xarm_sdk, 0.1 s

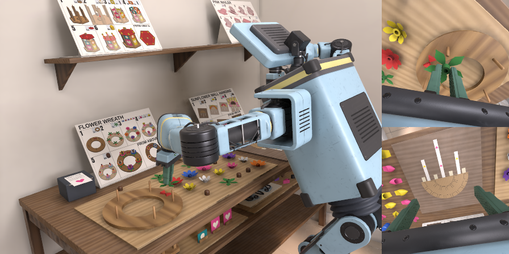R 424 -370 285, 0 0 -100, 0 100 0, 110. L 396 447 107, 15 5 -99, -34 94 0, 17. Base. Camera -467 1177 600, 68 -69 -26, -72 -69 -6
right.set_servo_cartesian([424.1, -370.0, 285.1, -180.0, 0.1, 180.0])
right.set_gripper_position(850)
left.set_servo_cartesian([396.1, 447.0, 107.5, -179.9, 8.9, -160.4])
left.set_gripper_position(130)
base.move(0.0, 0.0, 0.0)

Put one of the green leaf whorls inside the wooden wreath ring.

right.set_servo_cartesian([424.1, -369.9, 285.2, -180.0, 0.1, 180.0])
left.set_servo_cartesian([392.2, 445.4, 105.5, -179.9, 8.9, -160.4])
left.set_gripper_position(55)
base.move(-0.1, 0.2, 0.0)
